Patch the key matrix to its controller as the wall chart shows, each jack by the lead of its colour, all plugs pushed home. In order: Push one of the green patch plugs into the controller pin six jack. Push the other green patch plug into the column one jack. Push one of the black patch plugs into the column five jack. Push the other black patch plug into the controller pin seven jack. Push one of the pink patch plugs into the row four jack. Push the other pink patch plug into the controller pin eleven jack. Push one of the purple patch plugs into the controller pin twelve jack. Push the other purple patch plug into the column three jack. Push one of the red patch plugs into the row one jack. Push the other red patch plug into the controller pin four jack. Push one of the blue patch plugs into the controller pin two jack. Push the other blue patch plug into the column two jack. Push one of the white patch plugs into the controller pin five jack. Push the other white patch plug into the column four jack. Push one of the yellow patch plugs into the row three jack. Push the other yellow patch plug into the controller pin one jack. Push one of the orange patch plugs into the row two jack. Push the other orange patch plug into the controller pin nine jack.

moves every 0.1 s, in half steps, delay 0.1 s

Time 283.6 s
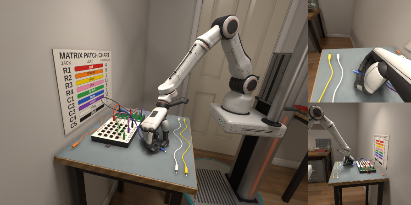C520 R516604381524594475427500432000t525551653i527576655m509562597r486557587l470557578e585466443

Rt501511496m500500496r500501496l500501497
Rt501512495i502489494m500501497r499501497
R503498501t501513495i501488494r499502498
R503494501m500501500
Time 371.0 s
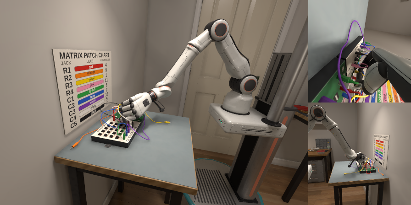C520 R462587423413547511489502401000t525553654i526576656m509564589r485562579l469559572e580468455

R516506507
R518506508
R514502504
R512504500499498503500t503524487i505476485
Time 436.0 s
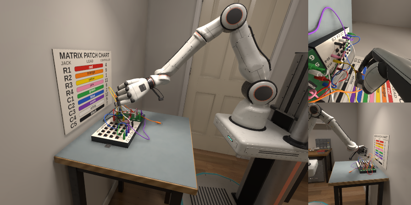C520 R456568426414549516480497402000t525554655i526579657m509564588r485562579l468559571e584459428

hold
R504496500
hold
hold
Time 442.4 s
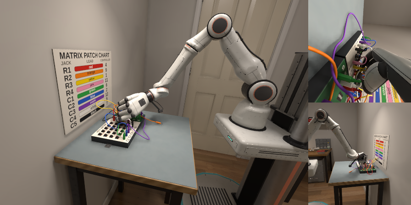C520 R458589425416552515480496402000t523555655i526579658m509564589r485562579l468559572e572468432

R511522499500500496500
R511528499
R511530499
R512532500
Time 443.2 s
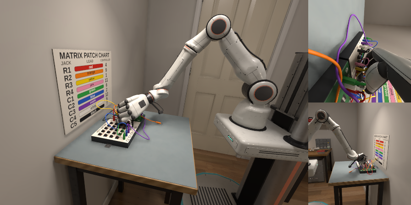C520 R458591425417554515480496402000t519556654i526579658m509564588r485562579l468559572e571469432

R505504502t504503508i500496505m500499507r500497504l501498505
R504488500501498502500t503476520i496523518m500499510r500498508l501497509
R501470502t499467519i495533517m500497512r500498508l501498507
R498460501501500502500t499464512i496535511m499499511
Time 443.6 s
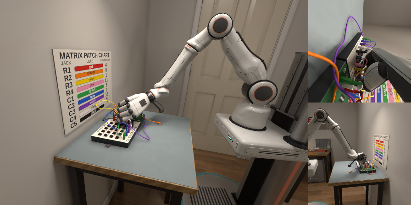C520 R459587425417554515481496402031t520531674i522605677m509561601r486558588l469556580e574467432

R506460499500500496500t501474504i498519503m499500509r500500503l501500502
R509468500499500489500t503489501i500504501m500501503r500500503l501500502
R504476500497500483500t501500500i500498500r500500503l501500502
R503482501497498479500t499505500i500496500r500500503l500500502
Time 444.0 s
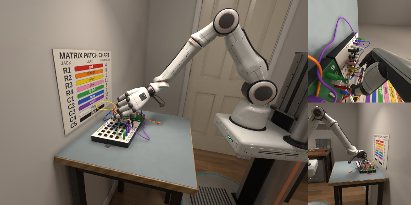C520 R460581425423562514481497402050t522517676i521614678m509562606r486558591l470556583e579462430

R503484501498498476500t499504500r500499502l500500502
R503484501496500477500i500499500r500499502
R502484499496500477500
R503486501498500476500
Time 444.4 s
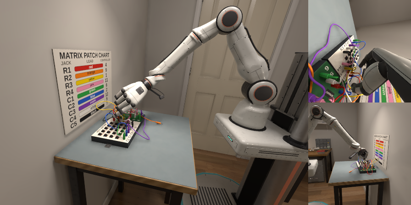C520 R461579425435575511481499402047t521519677i521613678m509562606r486557593l469556584e580461429

R503486501496500477500
R502488499496502477500
R502490499497502479500
R503490501498500485500
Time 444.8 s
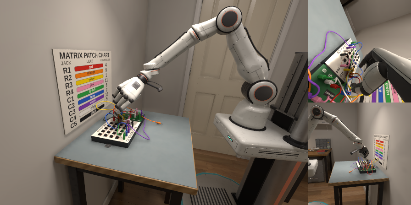C520 R462578425447584510480500402047t521519677i521613678m509562606r486557593l469556584e579462429

R503492501499500489500
hold
hold
hold
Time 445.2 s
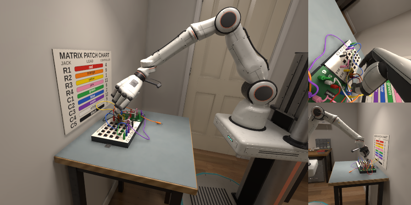C520 R462577425451587510480500402047t521519677i521613678m509562606r486557593l469556584e579462429

R494500494489500497500
R488500486479500491500
R480504481471498489500
R477506479466496489500
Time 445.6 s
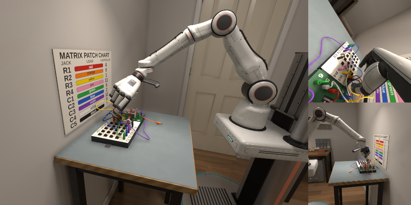C520 R460578421456590498481488403047t521519677i521613678m509562606r486557593l469556584e573467431

R481510483469498490500
R488516486477498492500
R493524492487498498500
R499532498
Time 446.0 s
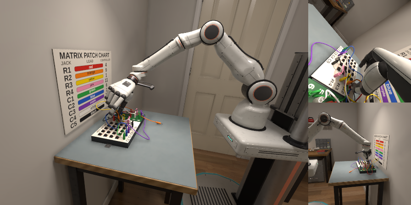C520 R456583417462591482481473406047t521519677i521613678m509562606r486557593l469556584e566476435

R503530501498500501500
R504526500
R509516504
R516510507t502500500
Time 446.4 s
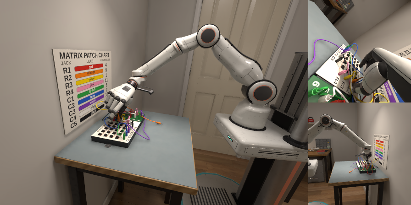C520 R457587418461590482482473406043t518523676i521613678m509562606r486557593l469556584e564478436

R519508510
R522504511t506496501
R522504511t507494501
R520502512t508492501
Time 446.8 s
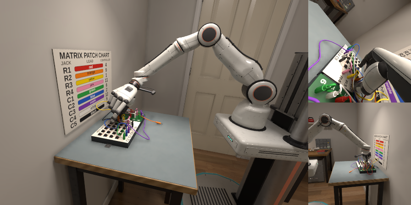C520 R461587420461590481482473405039t517527676i521613678m509562606r486557593l469556584e566476437

R514496508t508490501
R509486504t509488502
R505478502t506489501
R504472503t503491500
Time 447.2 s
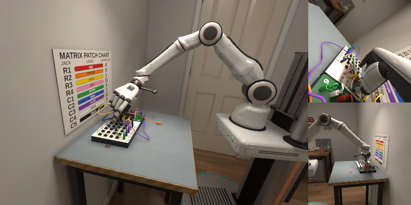C520 R462584421461590481482472406048t526518677i521613678m509562606r486557593l469556584e567475437

R501466502
R499460498t499498500
R499458498t497503500
R499466498t496506500
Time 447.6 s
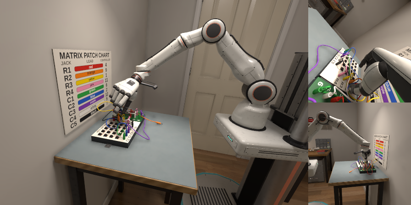C520 R462576421461590481481473406051t524515677i521613678m509562606r486557593l469556584e570472436

R499480498
Rt498504500
hold
hold
R504498500504502507500t500501499i500497495
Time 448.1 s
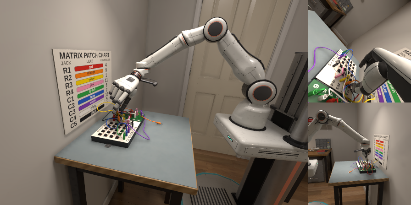C520 R461574420462590481481473406046t522520677i521613678m509562606r486557593l469556584e571471436

R505498502508504514500t500505493i501492484
R510498501513506520500t501510485i502489480
R510500501518506524500t500508483i502490485
R512502500520506528500t500502492i502490494
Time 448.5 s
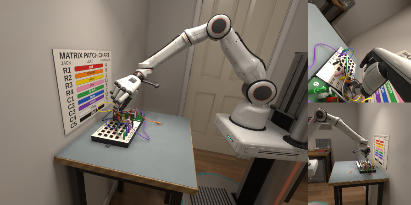C520 R462574421451586489481477404031t522529666i523601660m509562606r486557593l469556584e576465433

R511502503520506528500t501504492i501491499
R511500503520504528500t502510495i501489500
R511500503520504528500t502511495i501495500
R511502503518504529500t501508498i501495499
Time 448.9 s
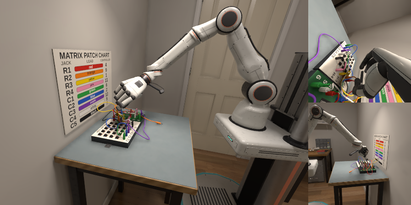C520 R463574423431573506481489403015t524538655i525588657m509562606r486557593l469556584e583460429

R510504501518502529500t500505500
R508504502520500528500t500501500i500499500
R508506502518500524500t501502498i501494498m500500498r500500499l501500499
R504510503511500515500t500500499i500499500m499500500r500500501l501500500
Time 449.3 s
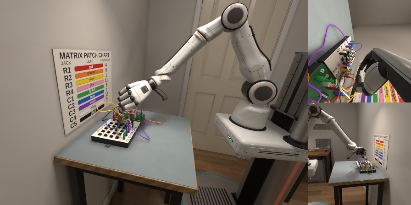C520 R463574424420558514481497402010t524543655i525587656m509562605r486557593l469556584e585458428

R499512503504500507500t500505500
R497514502t500505499i500497499m500500499r500500499
R498516501t501512496i502489495m500500496r500500496l500500496
R498516501t500500501i499500500m500500501r500499500l500499500
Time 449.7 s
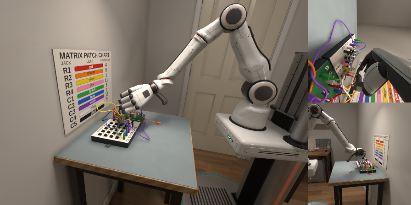C520 R463577424417553516480500402003t525548653i526583655m509562604r486557593l470556584e582460429

R497516502t500498502i499505502r500500502
R494518501l500500502
R492520502
R490520503
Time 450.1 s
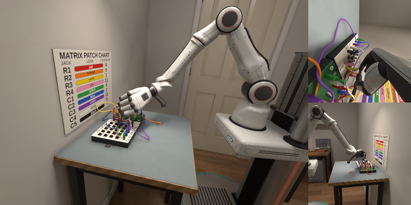C520 R461583424417553516481500402004t525548654i525585656m509562606r486557594l469555584e578463430

R489516504
R492512502
R496506500
R498502501
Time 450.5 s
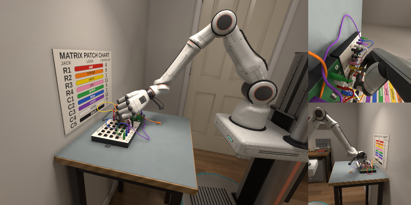C520 R459586425417553516481499402005t525547654i525585656m509562606r486557594l469556584e575465430

hold
hold
hold
Rt500506500i501496500
hold
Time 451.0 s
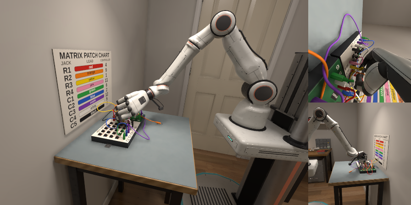C520 R458586425417553516481500402001t525550654i526583656m509562606r486557594l469556584e575465430

Ri501496500
Rt500503500i500496500
Rt500502500i500496500
Rt500503500i500495500
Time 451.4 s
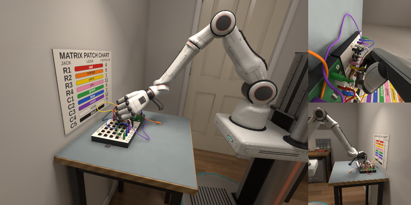C520 R458586425417553516481500402000t525554654i526579657m509562606r486557594l469556584e575465430

Rt500503500i500495500
Rt500504500i500496500
R500500500t500503498i500497498m500500499r500500499l501500500
R498504501i501496497m500500497r500500497l501500498
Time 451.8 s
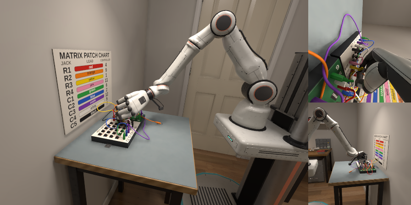C520 R458586425417553516481499402000t524556655i526577657m509562605r486557594l470556584e575465430

R498508501t501505497i501493496m500500496r500500496l501500497
R500512500t501506498m500500496
R503518501501500497500t502507498m500500497r500501497l500501498
R503524501
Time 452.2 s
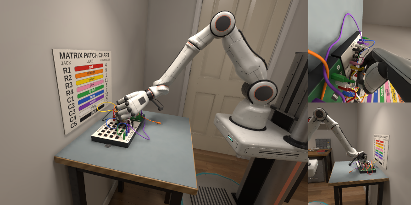C520 R458587425417553516481500402000t521556654i526578657m509562600r486558589l470556581e574466430

R503526501t505508498i502491496m500500498r500501498l500501498
R503528501498500497500t506509497r500500498
R503528501i502490495m500500498
hold
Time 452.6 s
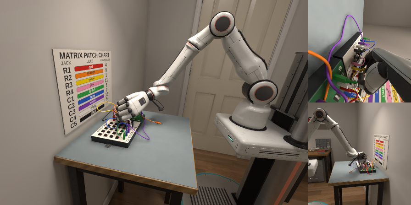C520 R459588425417554516481499402000t517556653i526578658m509562598r486558588l469557579e574467431

Rt508510497i502488494r500501499l501500499
hold
Rt506509498i502490495m500500499
R498522501
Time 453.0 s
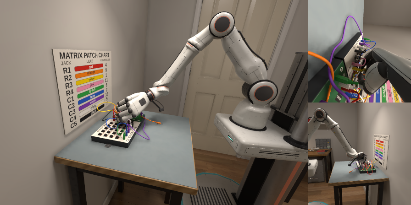C520 R459588425417554516481499402000t520555653i526579658m509562598r486558587l470557578e574467431

R500524500501500497500t505507498i501491495
R498524501t505505500i501493497m500500501r499500501l500500501
R496520500
Rm500500503r500500502l500499502
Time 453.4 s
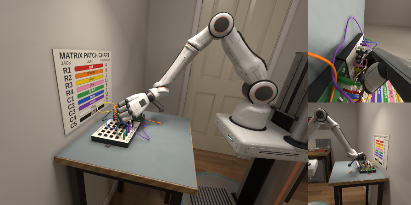C520 R460590424418555516481500402000t521559651i527574656m509562597r486558588l469557579e573467431

Rt504502501i500497499
Rt504503501
R497514502t504501501i500498499m500500502
R495508503t504497502i500503500m500500503r500499502l501500502
R495504503501500502500t504491503i499509501m500499505r500500503
R495498503t503489503i498511501m500499506l500500503
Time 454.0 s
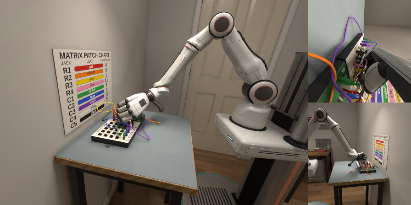C520 R459589424418555516481500402000t523558651i527578656m509562600r486558591l470556582e574467431

R497496502t502488504i498510501m500499506r500500503
R499492503500500504500t501488504m499501505l500499502
R503488501t501492503i499504500m499501504
R504484500t500500501i500499500
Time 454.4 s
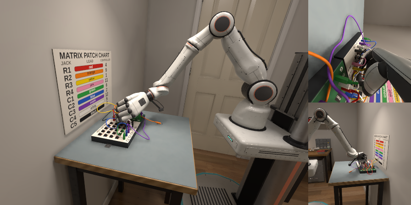C520 R459588425417553516481500402009t525544655i525588657m509562607r486558594l470555584e574466431

R503486501t499503500m500501500
R498490501t499504499m500500498
R494492501t500502499
R492492502
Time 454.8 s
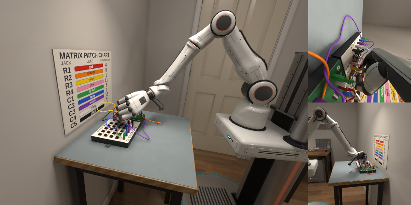C520 R458586425417553516481500402005t524547655i525587657m509562606r486558594l470555585e575465430

R495496503
hold
hold
hold
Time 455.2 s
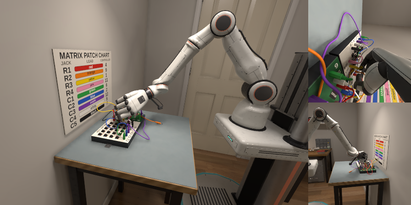C520 R457585425417553516481500402005t524548655i525586657m509562605r486558594l470555585e575466430

Rt500504500i501495500
R502498499
Ri501494500
Rt500503500i500494500
Rt500503500i500495500
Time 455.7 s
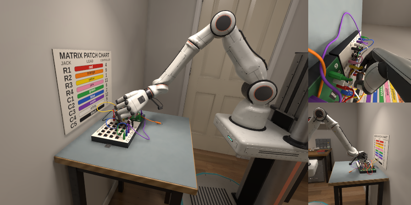C520 R457585425417553516481500402000t524552655i526580657m509562605r486558594l470555585e575465430

Rt500503500i500494500
Rt500504500
Rt500504500i501494499
R503500501t500500499i500498498
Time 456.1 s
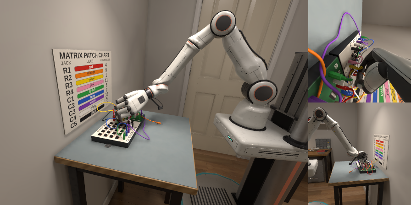C520 R457585425417553516481500402000t524555656i526576658m509561605r486558594l470555585e575465430

R503504501t500504497i501494496m500501499r500500499l501501499
R503508501m500501497r499500497l501501497
R504512500i501494498m500500496r499500496
R506514499l500500498
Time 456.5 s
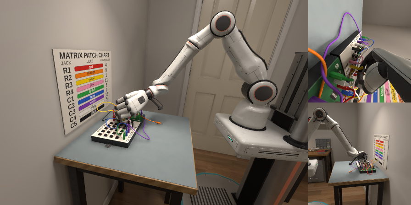C520 R457586425417553516481500402000t523555654i526575657m509562602r486558591l470556582e575466431

R506520499l500500499
R506524499501500497500
R506524499500500496500t504505499i501493497m500500499
R507526501t505506499i502493496r500501499l501500499
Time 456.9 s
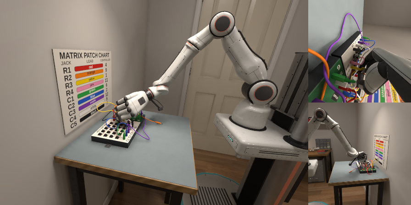C520 R458587425417553516481500402000t520555653i526576658m509562601r486557590l469556581e574466430

R507528501i501492496m500500499
R507530501
Rt507507498i502491495m500500499r500500499l500500499
hold
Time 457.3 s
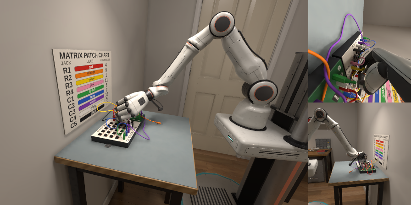C520 R458587424417554516481500402000t518555653i526576658m509562600r486558589l470556580e574467431

Rt507509497i502489494m500500498r500500498
hold
hold
R504516503t508508500i502491497l501501499
R502506503500502500500t506496510i499505508m500500503r500500502l501500501
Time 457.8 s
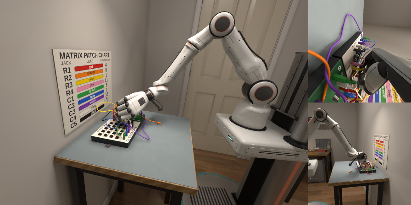C520 R458587424417554516481500402000t518555654i526576658m509562598r486558587l469556579e574466431

R500486504t501476520i496523516m500499505r500499504l501499503
R499470503501500502500t497466520i496532517m499500507r500499506l500499505
R500456500498500501500t500471512i497527510m500500503r500500503l500500503
R507460496494500494500t503486504i499515504m500501502r500500503l500500502
